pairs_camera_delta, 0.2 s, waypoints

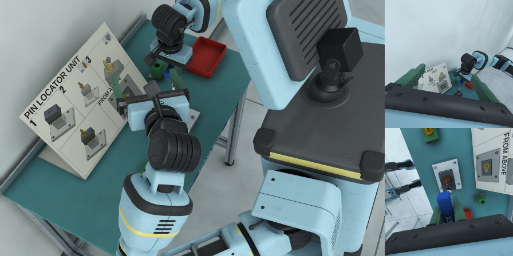R -58 -162 1202, 1 54 84, -89 -38 25, 20. L -97 -100 819, -32 -68 66, 94 -18 28, 110. Base. Camera 2023, 0 -54 -84

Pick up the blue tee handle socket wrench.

R: position x=-1 y=+2 z=+1 rotation rx=-0.2 ry=-0.5 rz=-0.3 grip=-20 | L: position x=+1 y=+0 z=-1 rotation rx=+0.0 ry=+0.0 rz=-0.2 | base forward=-1 left=+0 turn_left=+0.0
